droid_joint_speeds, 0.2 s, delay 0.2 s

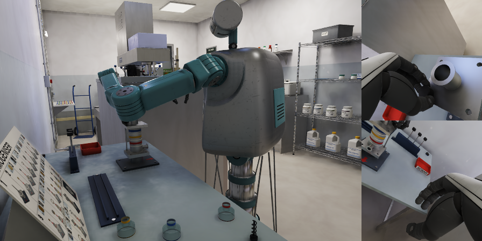R joints 96 55 -83 127 77 -63 31, 421 -129 258, 0 0 -100, 71 71 0, 38, tips 14 20 124, 24 73 125, 7 73 125. L joints 54 58 -38 103 92 -78 -31, 468 269 207, 0 1 -100, -43 90 1, 16, tips 17 -32 123, 24 -63 125, 6 -63 125. Torso joints 366. Base. Camera -372 1018 393, 56 -81 -18, -82 -57 -3

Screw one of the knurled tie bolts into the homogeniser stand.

[0.00, 0.00, 0.00, 0.02, -0.01, -0.01, 0.02, 0.60, 0.000, 0.000, 0.000, 0.000, 0.000, 0.000, 0.000, 0.000, 0.000, 0.42, -0.18, -0.48, -0.49, 0.29, -0.43, -0.94, 0.82, 0.000, 0.066, 0.019, 0.003, -0.040, 0.010, 0.000, -0.041, 0.012, 0.001, 0.000, 0.000, 0.00]
